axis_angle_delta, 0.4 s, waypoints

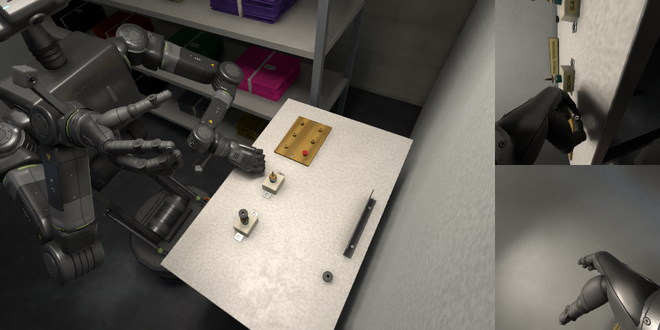R 523 -116 1365, 73 68 11, 68 -74 4, 96, tips 15 -12 123, 21 106 124, 4 106 125, -13 107 122, -28 104 102. L 472 183 866, 20 68 -71, -96 28 0, 5, tips 18 -32 106, 18 -60 108, 7 -44 71, -10 -40 63, -21 -39 57. Base. Camera 798 -297 1652, -36 46 -81, 86 49 -11

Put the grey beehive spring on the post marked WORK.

right position: -0.1 0.0 0.0; rotation: -0.78 0.62 0.02 0.1
left position: 0.3 -0.3 2.4; rotation: -0.98 0.04 0.20 14.9; gripper: 0.1; thumb: 0.0 -0.1 -0.1; index: 0.1 0.4 -0.1; middle: 0.0 0.0 -0.4; ring: -0.1 -0.1 -0.3; little: 0.0 -0.1 -0.2
base: 0.0 0.0 0.0
